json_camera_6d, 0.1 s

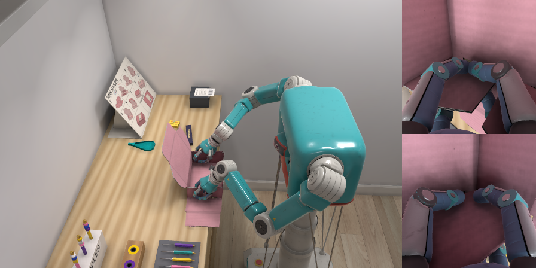R -15 121 1920, -56 63 54, -55 -77 32, 12, tips 0 -16 121, 16 0 122, 0 9 122, -9 0 121. L -18 273 1745, -58 61 54, 62 -11 78, 1, tips 0 6 122, 7 0 122, 0 -8 122, -8 0 122. Base. Camera 2196, -5 -77 -64
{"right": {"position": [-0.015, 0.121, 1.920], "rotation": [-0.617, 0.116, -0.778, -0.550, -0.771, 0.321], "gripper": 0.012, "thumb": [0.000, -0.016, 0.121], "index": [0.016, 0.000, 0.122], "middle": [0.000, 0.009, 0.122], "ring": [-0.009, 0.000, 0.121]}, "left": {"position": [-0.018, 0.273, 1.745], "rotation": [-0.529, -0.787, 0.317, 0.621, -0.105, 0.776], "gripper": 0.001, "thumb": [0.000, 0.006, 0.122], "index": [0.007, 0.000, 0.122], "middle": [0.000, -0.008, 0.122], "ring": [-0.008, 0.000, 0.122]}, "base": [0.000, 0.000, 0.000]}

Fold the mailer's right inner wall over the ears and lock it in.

{"right": {"position": [-0.013, 0.135, 1.935], "rotation": [-0.621, 0.112, -0.776, -0.520, -0.800, 0.300], "gripper": 0.000, "thumb": [0.000, -0.014, 0.121], "index": [0.009, 0.000, 0.119], "middle": [0.000, 0.004, 0.120], "ring": [-0.004, 0.000, 0.120]}, "left": {"position": [-0.017, 0.280, 1.750], "rotation": [-0.535, -0.782, 0.322, 0.626, -0.110, 0.772], "gripper": 0.000, "thumb": [0.000, -0.013, 0.107], "index": [-0.024, 0.000, 0.095], "middle": [0.000, 0.021, 0.096], "ring": [0.020, 0.000, 0.097]}, "base": [0.000, 0.000, 0.000]}
